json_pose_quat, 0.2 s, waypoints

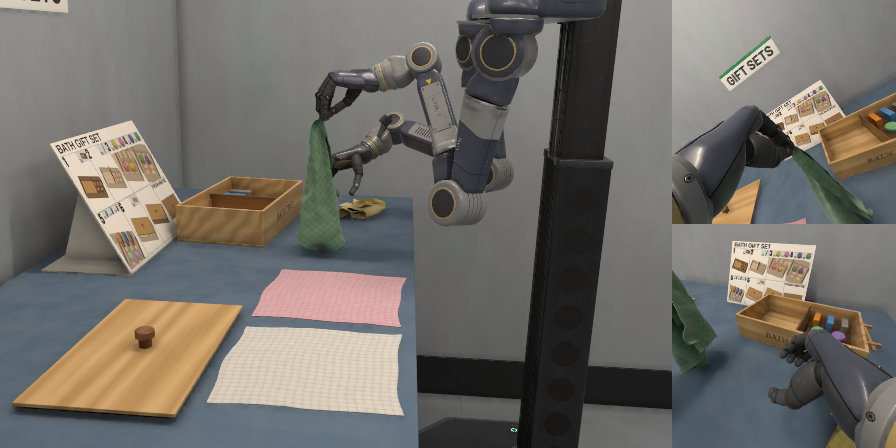R 416 -189 104, 11 58 -80, 99 1 14, 50, tips 15 14 124, 21 79 125, 4 79 125, -12 80 122, -28 81 109. L 429 41 318, 53 -10 -84, -85 -1 -53, 0, tips 14 -43 124, 22 -48 125, 6 -50 125, -13 -47 122, -28 -49 109. Base. Camera 262 1563 475, 9 -96 -26, -100 -10 2
{"right": {"position": [0.416, -0.189, 0.104], "rotation": [0.171, -0.653, -0.690, -0.262], "gripper": 0.050, "thumb": [0.015, 0.014, 0.124], "index": [0.021, 0.079, 0.125], "middle": [0.004, 0.079, 0.125], "ring": [-0.012, 0.080, 0.122], "little": [-0.028, 0.081, 0.109]}, "left": {"position": [0.429, 0.041, 0.318], "rotation": [0.162, -0.674, 0.684, -0.229], "gripper": 0.000, "thumb": [0.014, -0.043, 0.124], "index": [0.022, -0.048, 0.125], "middle": [0.006, -0.050, 0.125], "ring": [-0.013, -0.047, 0.122], "little": [-0.028, -0.049, 0.109]}, "base": [0.000, 0.000, 0.000]}

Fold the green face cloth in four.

{"right": {"position": [0.417, -0.188, 0.104], "little": [-0.028, 0.082, 0.109]}, "left": {"thumb": [0.020, -0.077, 0.105], "index": [0.018, -0.029, 0.115], "middle": [0.005, -0.040, 0.120]}}
